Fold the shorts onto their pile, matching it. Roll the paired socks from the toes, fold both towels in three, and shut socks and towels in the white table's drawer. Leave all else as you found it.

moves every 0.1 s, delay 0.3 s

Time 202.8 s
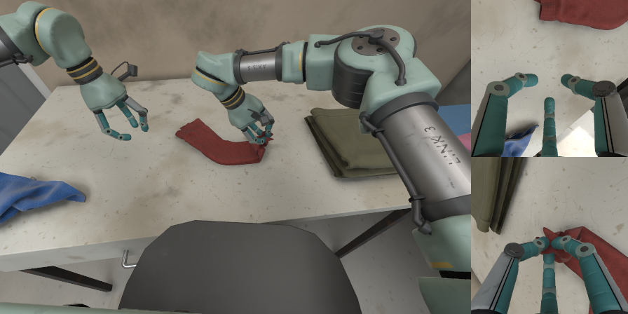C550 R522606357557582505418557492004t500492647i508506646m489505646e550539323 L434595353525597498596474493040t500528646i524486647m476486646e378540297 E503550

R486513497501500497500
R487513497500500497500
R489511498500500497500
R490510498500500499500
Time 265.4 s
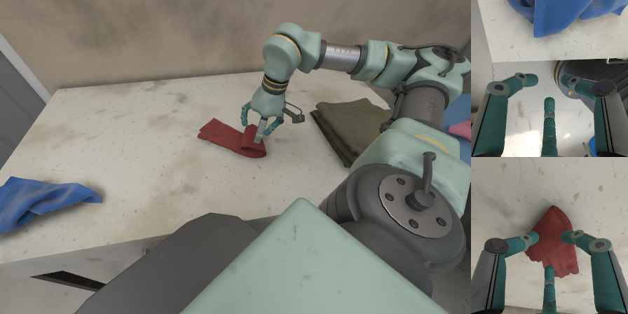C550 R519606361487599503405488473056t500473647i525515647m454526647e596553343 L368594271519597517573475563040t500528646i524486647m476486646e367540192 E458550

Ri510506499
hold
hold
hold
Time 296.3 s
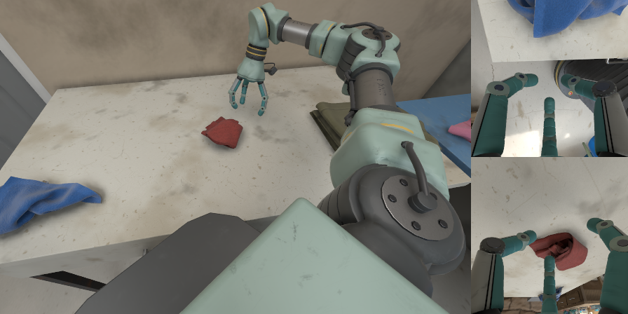C550 R509607398479595479509480402069t500470646i558534647m474515646e569550358 L368594271519597517573475563040t500528646i524486647m476486646e368540191 E458550

R504504506501484504500
R503504505500486503500
R503504504500488503500
R502503503500489502500
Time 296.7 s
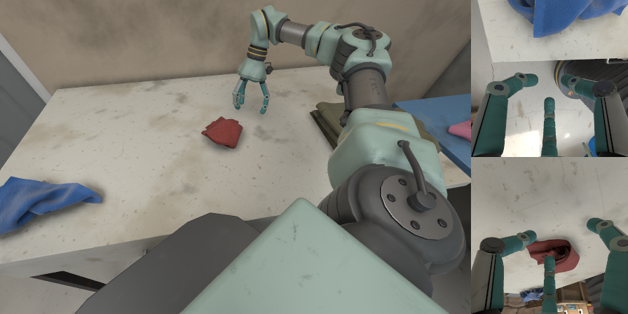C550 R510609400479595475529481406069t500470646i558534647m474515646e566551359 L368594271519597517573475563040t500528646i524486647m476486646e368540191 E458550

R502502502501491502500
hold
hold
R500499499500499500500
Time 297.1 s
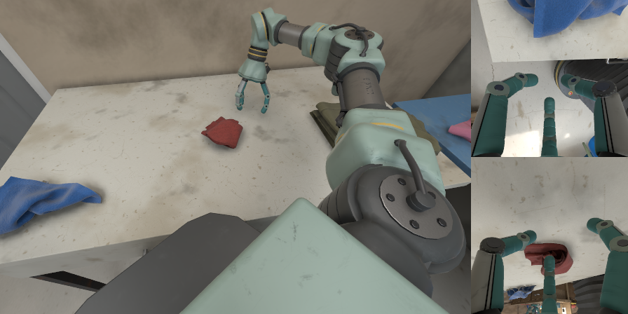C550 R511611401480594472541482410069t500470646i558534647m474515646e563551359 L368594271519597517573475563040t500528646i524486647m476486646e368540191 E458550

hold
hold
hold
Rt500502500i492495500m490505500
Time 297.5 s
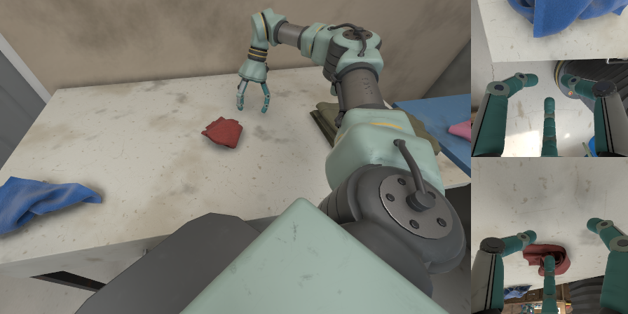C550 R511611402480594472543483411069t500470646i558534647m474515646e563551360 L368594271519597517573475563040t500528646i524486647m476486646e368540191 E458550

Ri483490501m483510502
Ri483490501m483510502
Ri484490499m483510500
Ri485491499m484509498
Ri487492499
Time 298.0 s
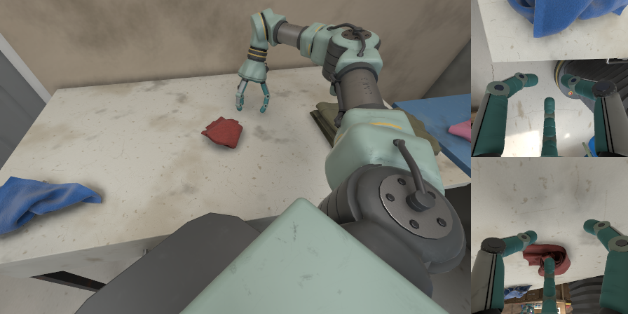C550 R511611402480594472543483411068t500471646i551530647m466519647e563551360 L368594271519597517573475563040t500528646i524486647m476486646e368540191 E458550

Ri489494499m493504499
Ri493496500
hold
Ri498499500
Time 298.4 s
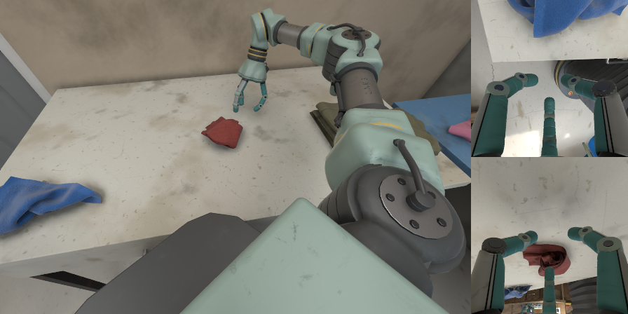C550 R511611402480594472543483411068t500472646i530517647m446531646e563551360 L368594271519597517573475563040t500528646i524486647m476486646e368540191 E458550

hold
hold
Rt500481500i512507500m497502501
hold
Rt500484500i512507500m497502501
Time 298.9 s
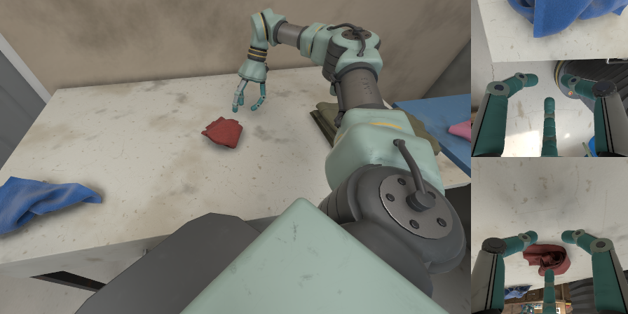C550 R511611402480594472543483411065t500472646i525514647m444532646e563551360 L368594271519597517573475563040t500528646i524486647m476486646e368540191 E458550

Ri510506500m496502501
Rm495503500
Rm495503500
Rm494503499
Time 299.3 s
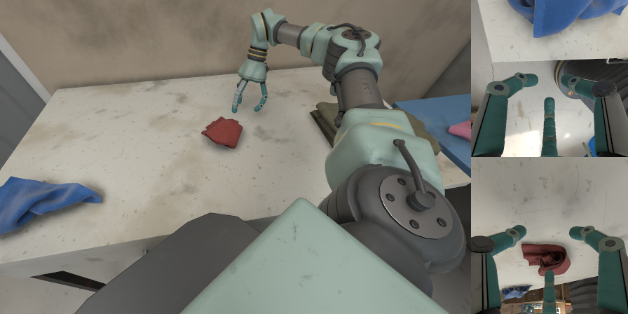C550 R511611402480594472543483411092t500452647i538522647m439535648e563551360 L368594271519597517573475563040t500528646i524486647m476486646e368540191 E458550

Rm494503499
Rm496502499
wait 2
R499494492503499500500
R496490485505499499500
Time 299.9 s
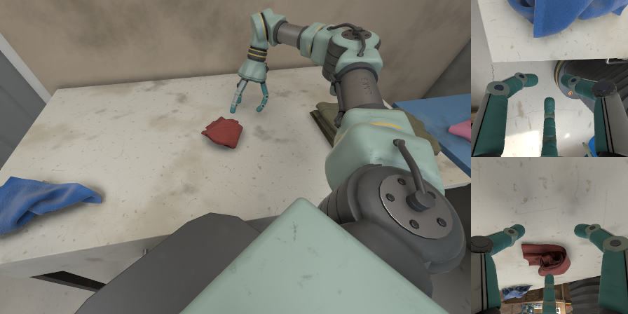C550 R511611402480594472543483411102t500452647i542524647m431540647e563551360 L368594271519597517573475563040t500528646i524486647m476486646e368540191 E458550

R493485477508498499500
R491482471511498498500
R489481466513498498500
R488481464515498497500
R488483463515497497500
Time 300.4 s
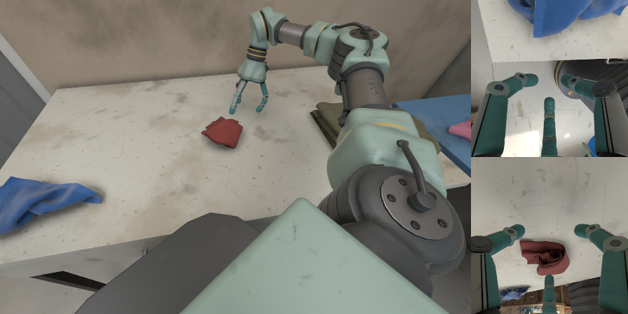C550 R510609399481595476544486411102t500452647i542524647m431540647e567550358 L368594271519597517573475563040t500528646i524486647m476486646e368540191 E458550

R488484463516497497500
R488487465516497498500
R489491468515497499500
R490497472514498503500
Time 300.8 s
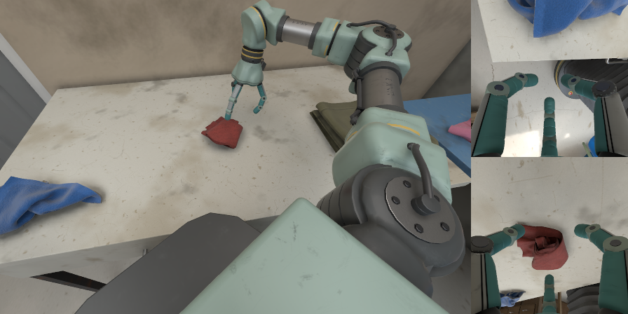C550 R506603388485599492546499411102t500452647i542524647m430540647e575548355 L368594271519597517573475563040t500528646i524486647m476486646e368540191 E458550

R491503475511499508500
R493509477510500513500
R493514479509500515500
R495517482507500514500
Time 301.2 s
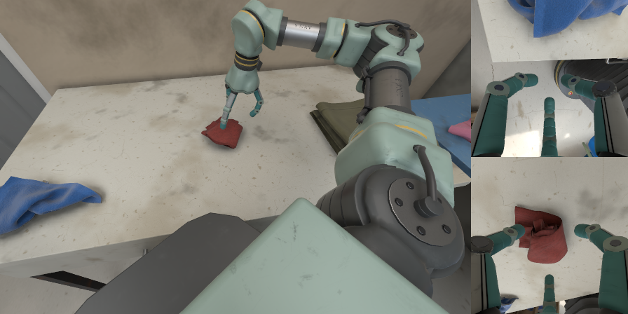C550 R503601380486599506548512413102t500452647i542524647m430540647e578548354 L368594271519597517573475563040t500528646i524486647m476486646e368540191 E458550

R496518486506500511500
R497518491
R498518495
R500518497
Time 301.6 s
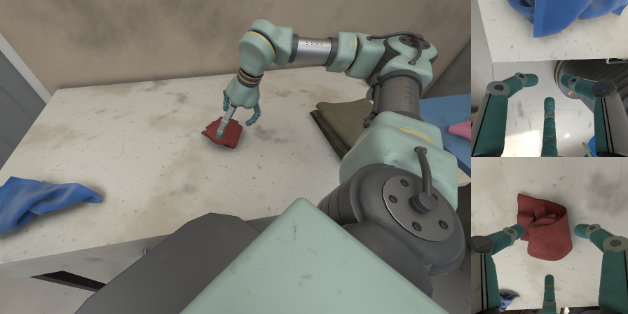C550 R500606373472594517545529416102t500452647i542525647m430540647e586553350 L368594271519597517573475563040t500528646i524486647m476486646e367540192 E458550

R501517498500500501500
R501515499
R501512499
hold
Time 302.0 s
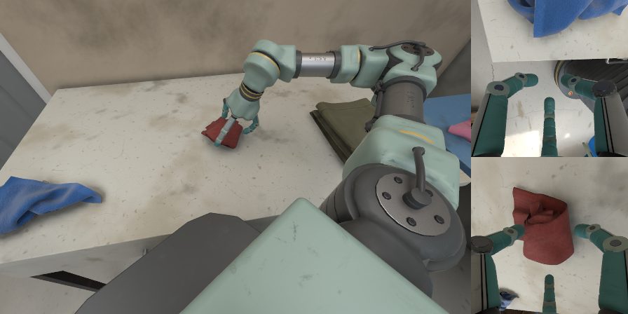C550 R499611372468593519544532416102t500452647i542525647m430540647e588555349 L368594271519597517573475563040t500528646i524486647m476486646e368540192 E458550

R500503499
hold
hold
hold
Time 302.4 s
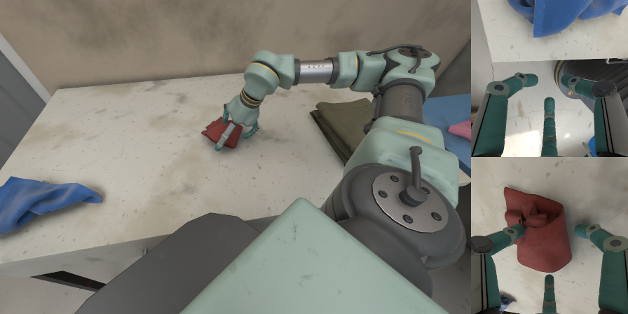C550 R499615372468593519544533416102t500452647i542525647m430540647e588556349 L368594271519597517573475563040t500528646i524486647m476486646e367540192 E458550

Rt500511500i492495500
Rt500513503i491494502
Rt500510504i493496503
Rt500511502i493496502
Rt500516500i490495501
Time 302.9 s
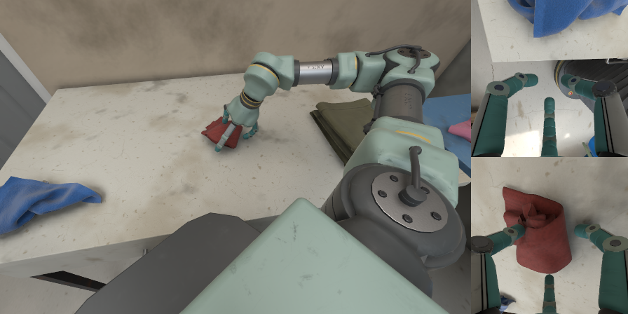C550 R499616372468593519544533416100t500454647i541524647m430540647e588556349 L368594271519597517573475563040t500528646i524486647m476486646e368540192 E458550

Rt500518498i489494500
Rt500518497i489494499
Rt500519495i488493498
Ri488493498
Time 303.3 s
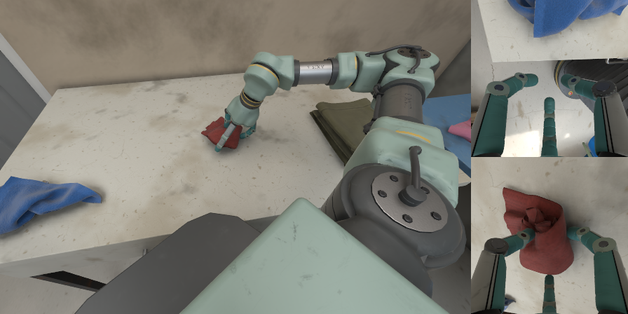C550 R499616372468593519544533416078t500473650i529517650m430540647e588556349 L368594271519597517573475563040t500528646i524486647m476486646e368540192 E458550

Rt500509497i489493497
Ri488492496
Ri488491496
hold
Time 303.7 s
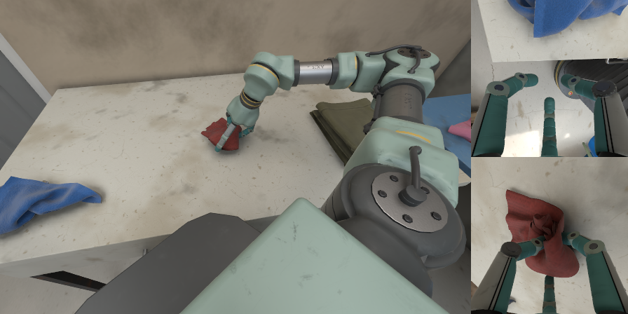C550 R499616372468593519544533416058t500491646i519512649m430540647e588556349 L368594271519597517573475563040t500528646i524486647m476486646e368540192 E458550

Ri488491495
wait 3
R500497500499500497500e493495504 Le500499502
R500495500497500495500
R500492500495500491500
R500490500493500488500
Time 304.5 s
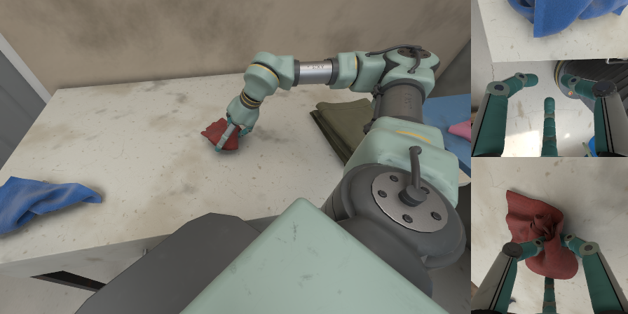C550 R499616372468593519544533416056t500491647i515510649m430540647e587555349 L368594271519597517573475563040t500528646i524486647m476486646e368540192 E458550

R499489499492500486500
R499488500491500484500
R499489500490500483500
R499490500490500483500
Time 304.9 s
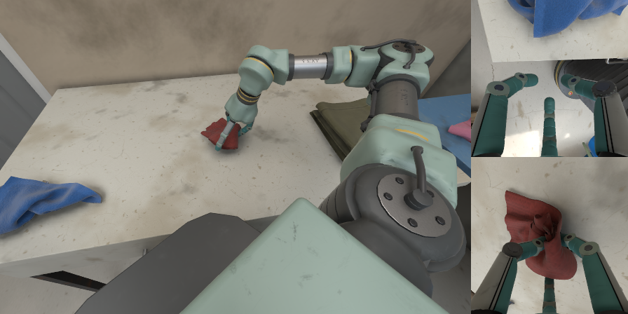C550 R499614372476596514547524415056t500491647i515510649m430540647e582553352 L368594271519597517573475563040t500528646i524486647m476486646e368539192 E458550

R498492500490500483500
R498494500490500483500
R497494500490500482500
R498495500490500481500
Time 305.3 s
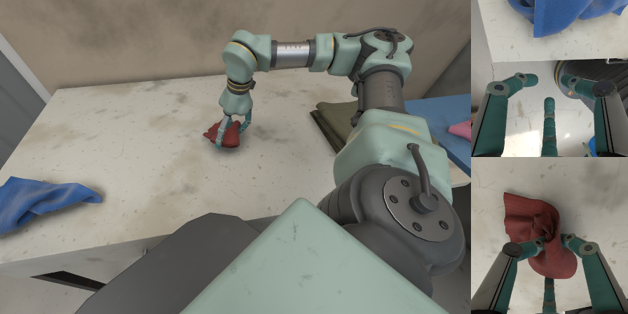C550 R499611372491599505549509413056t500491647i515510649m430540647e574550356 L368594271519597517573475563040t500528646i524486647m476486646e368539191 E458550

R497495501489500480500
R497496501489500479500
R496497502488500479500
R496497502488500479500
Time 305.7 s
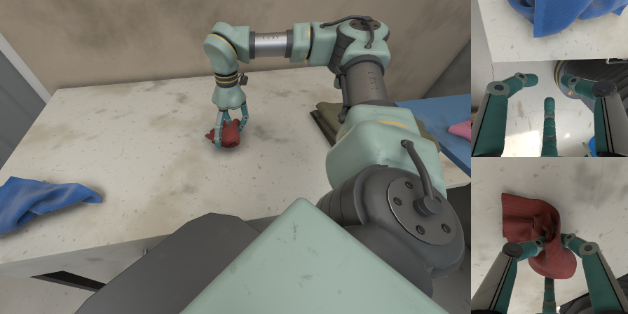C550 R499610372512599492549487414055t500491647i515510650m430540647e559545360 L368594271519597517573475563040t500528646i524486647m476486646e368539191 E458550

R495497502489500480500
R495497502490500481500
R495497502491500482500
R495498502491500484500
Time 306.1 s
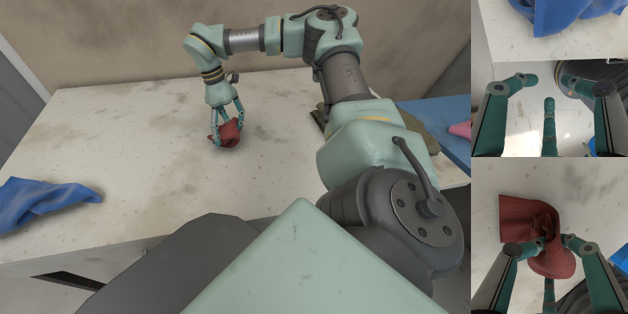C550 R499609372534592480544466417055t500491646i515511650m430540647e543541362 L368594271519597517573475563040t500528646i524486647m476486646e368539191 E458550

R496498502492500486500
R496499502494500489500
R496499502495500491500
R495500502496500493500
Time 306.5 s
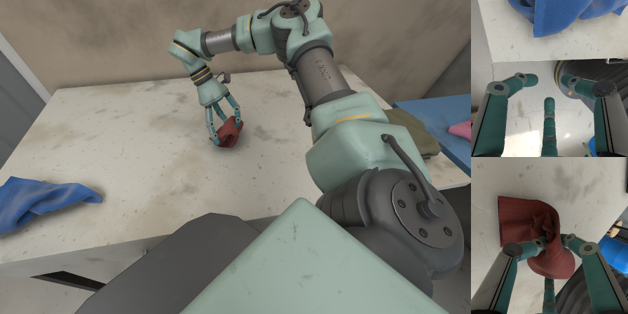C550 R498608373550581471535449421055t500491646i515511650m430540647e528539361 L368594271519597517573475563040t500528646i524486647m476486646e368539191 E458550

R494500503497500494500
R493501504498500495500
R492502505498500496500
R491502505498500497500
